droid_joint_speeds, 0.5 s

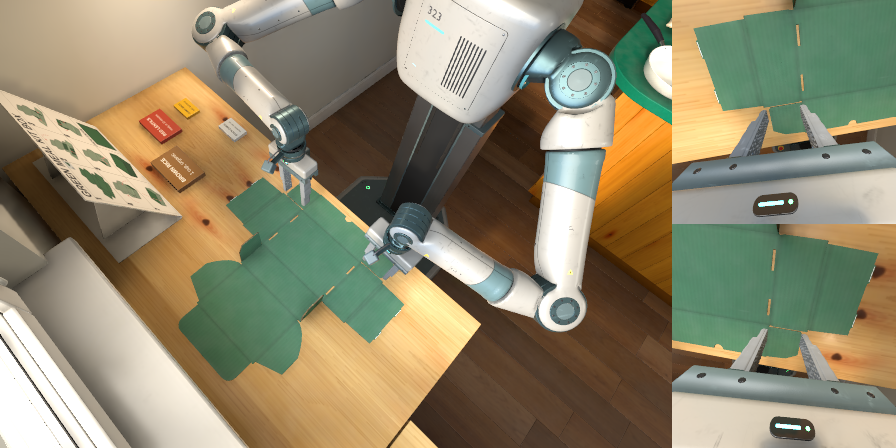R joints 54 42 -81 128 60 -88 83, 423 -149 38, 0 9 -100, 0 -100 -9, 60. L joints 39 38 -62 128 55 -101 74, 424 150 37, 1 -9 -100, 0 -100 9, 60. Torso joints 775. Base. Camera 832 271 983, -39 -26 -88, -68 73 9

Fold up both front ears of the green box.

[-0.01, 0.01, 0.00, 0.01, -0.01, 0.00, 0.00, 0.53, -0.01, 0.01, 0.00, 0.01, -0.01, 0.01, 0.00, 0.53, 0.000, 0.000, 0.000, 0.000]
